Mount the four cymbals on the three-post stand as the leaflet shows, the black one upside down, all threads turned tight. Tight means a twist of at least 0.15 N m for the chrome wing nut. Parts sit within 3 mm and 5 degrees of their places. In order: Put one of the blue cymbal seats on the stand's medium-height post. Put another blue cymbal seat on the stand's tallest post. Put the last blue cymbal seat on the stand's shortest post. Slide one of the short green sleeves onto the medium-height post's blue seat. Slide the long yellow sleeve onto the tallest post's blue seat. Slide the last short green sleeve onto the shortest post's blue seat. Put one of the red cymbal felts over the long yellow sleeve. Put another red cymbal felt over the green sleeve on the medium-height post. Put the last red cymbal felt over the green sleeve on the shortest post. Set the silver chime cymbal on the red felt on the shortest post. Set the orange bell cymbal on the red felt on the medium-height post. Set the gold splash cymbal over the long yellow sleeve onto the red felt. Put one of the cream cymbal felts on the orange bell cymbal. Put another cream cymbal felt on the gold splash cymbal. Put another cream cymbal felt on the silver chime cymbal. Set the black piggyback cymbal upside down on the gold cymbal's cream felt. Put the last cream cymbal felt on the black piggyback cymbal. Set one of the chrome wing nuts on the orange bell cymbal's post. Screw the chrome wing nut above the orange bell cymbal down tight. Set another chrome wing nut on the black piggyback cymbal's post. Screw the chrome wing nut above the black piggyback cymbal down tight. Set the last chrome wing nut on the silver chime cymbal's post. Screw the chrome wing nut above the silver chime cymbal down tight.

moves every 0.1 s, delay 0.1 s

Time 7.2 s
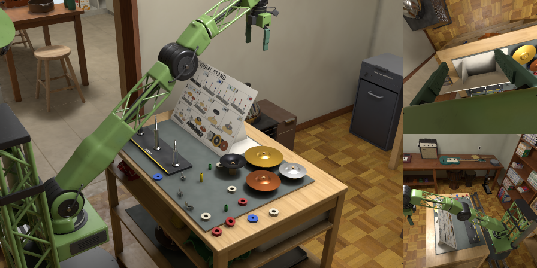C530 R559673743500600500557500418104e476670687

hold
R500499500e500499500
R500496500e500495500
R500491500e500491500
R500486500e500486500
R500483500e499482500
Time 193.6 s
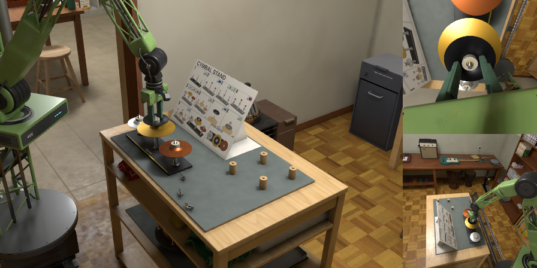C530 R455724663500600500442500418039e388568680

R500499500
hold
hold
hold
R500490500
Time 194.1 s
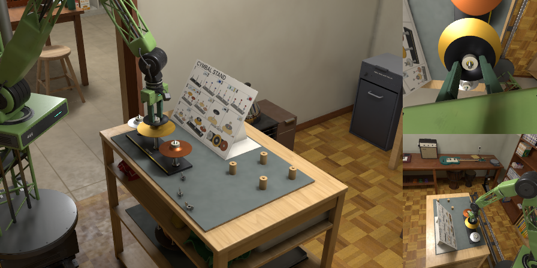C530 R455724663500600500442500418039e388568680

R501481498500501500490
R507481487502503501500
R515489474504507503500
R521501462506510505500
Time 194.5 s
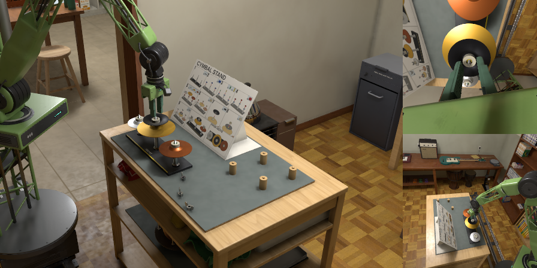C530 R458717657498600503438501422029e386567677

R524510455507511506500
R527516452507512506500
R527517453507513506500
R526518454506513505500
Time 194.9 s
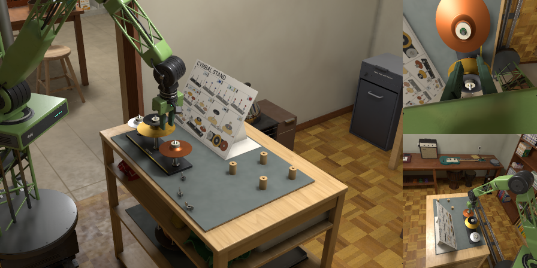C530 R470722637490598515424502435029e399580660

R526523455506512505500
R524528458506511505500
R522534461506511505500
R518539469505508504500
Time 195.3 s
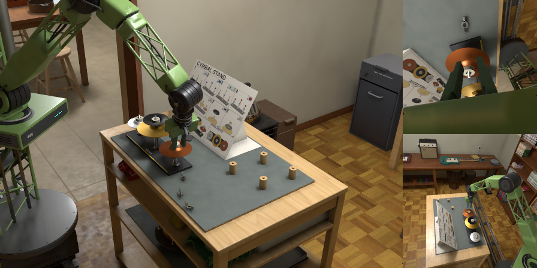C530 R480734618485595527414501450029e412599642

R513541478503505502500
R508533487501503501500
R504521492500502500500
R502510497500501500500
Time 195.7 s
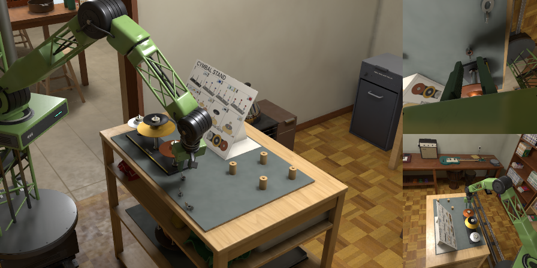C530 R484749611484594531411500455029e419612634

R501503499
hold
hold
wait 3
R497508506500505500500
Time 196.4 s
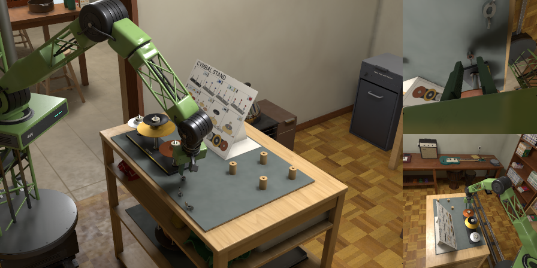C530 R485749611484594531411500455029e420613634

R494516512500510500500
R494519514500508500500
R495518513500505500500
R496516511
